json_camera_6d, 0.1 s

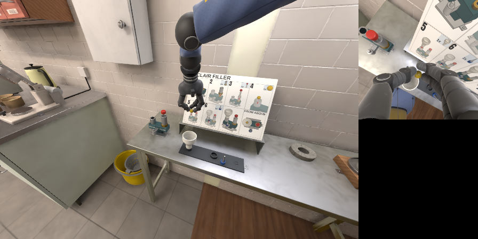R 63 -62 646, 9 60 80, 99 -16 2, 4, tips 0 -15 176, 15 5 176, -15 18 178. Camera 563, 0 -82 -57
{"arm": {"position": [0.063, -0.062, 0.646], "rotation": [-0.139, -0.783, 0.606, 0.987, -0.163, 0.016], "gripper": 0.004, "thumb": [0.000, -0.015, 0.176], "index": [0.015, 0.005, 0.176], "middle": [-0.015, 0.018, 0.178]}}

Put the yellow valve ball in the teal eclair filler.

{"arm": {"position": [0.028, -0.094, 0.652], "rotation": [-0.281, -0.779, 0.561, 0.960, -0.227, 0.166], "gripper": 0.000, "thumb": [0.000, -0.009, 0.174], "index": [0.015, 0.004, 0.176], "middle": [-0.015, 0.010, 0.176]}}
